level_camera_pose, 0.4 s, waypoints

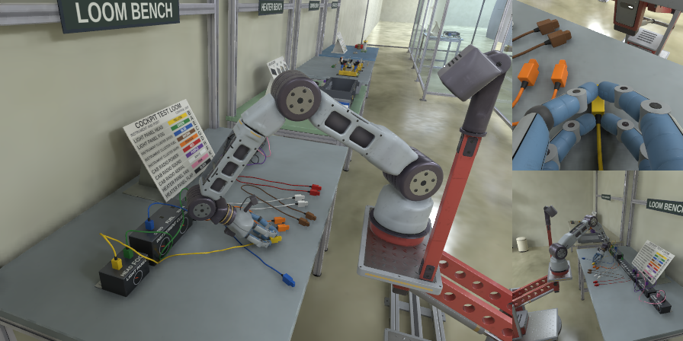R 68 651 889, 79 57 23, 28 0 -96, 0, tips 18 -6 148, 18 7 148, -18 10 148, -18 -10 148. Base. Camera 679, 2 44 90, 100 -4 0
R517663472579557523528500404000t500500500i500500500m500500500r500500500 B500500500

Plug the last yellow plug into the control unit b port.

R517662472t500515493i500480489m500480490r500520490
